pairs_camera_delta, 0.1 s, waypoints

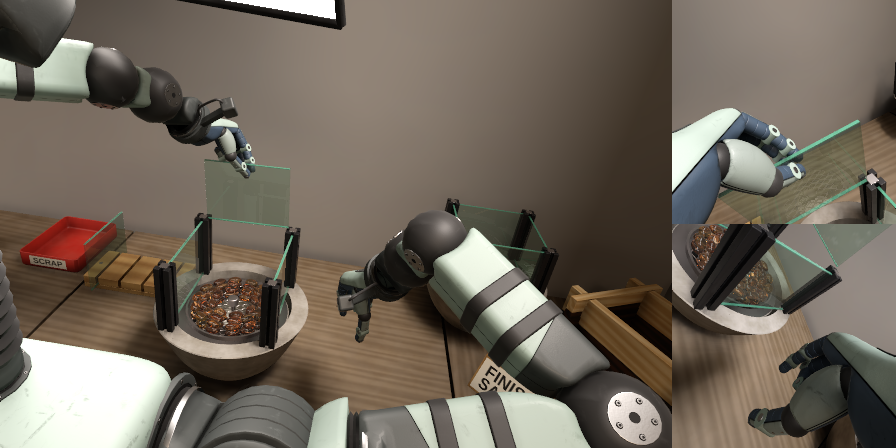R 24 149 729, -11 87 48, -40 -48 78, 30, tips 13 10 105, 12 69 105, 5 36 62, -8 34 55. L -148 -90 786, 41 77 49, -7 56 -83, 0, tips 13 -32 104, 19 -44 105, 6 -44 106, -9 -32 50. Base. Camera 1490, 11 -87 -47

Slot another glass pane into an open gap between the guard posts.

R: position x=+0 y=+0 z=+0 thumb thumb_x=+0 thumb_y=+0 thumb_z=+0 index index_x=+0 index_y=+0 index_z=+0 middle middle_x=+0 middle_y=+0 middle_z=-1 ring ring_x=+0 ring_y=+0 ring_z=-1 | L: position x=-3 y=+3 z=+2 grip=+1 thumb thumb_x=+2 thumb_y=-19 thumb_z=-8 index index_x=-2 index_y=+8 index_z=-3 middle middle_x=-1 middle_y=+7 middle_z=-4 ring ring_x=+0 ring_y=+0 ring_z=+0 | base forward=+0 left=+0 turn_left=+0.0
